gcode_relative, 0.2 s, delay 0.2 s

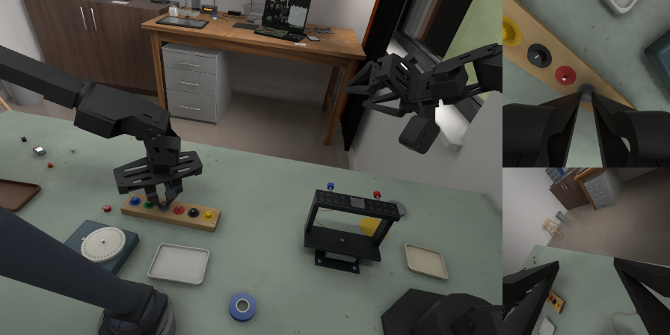R 388 -285 253, 53 64 -55, 41 -77 -49, 66. L 229 62 36, 15 12 -98, -63 78 0, 13. Camera -152 -152 467, 78 8 -62, 17 -98 9

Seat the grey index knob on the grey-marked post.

T2 G91 G1 X0.0 Y0.0 Z0.0 A0.0 B0.0 C0.0 S8.4
